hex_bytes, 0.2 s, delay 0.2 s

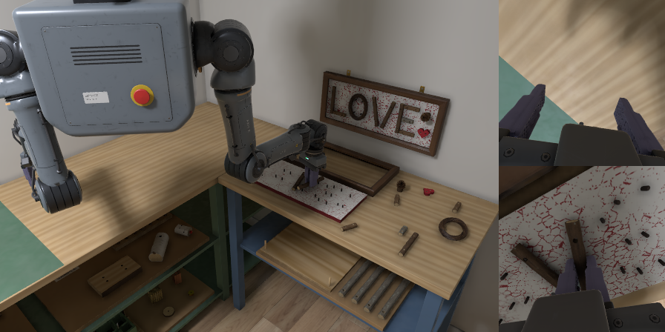R 214 825 1236, 0 100 0, 55 0 -83, 14. L -701 740 1130, 0 100 0, 100 0 -7, 94. Base. Camera 869, -1 52 85, 100 2 0

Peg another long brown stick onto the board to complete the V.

8007FC826800800800FEF800800800800800800000800800800
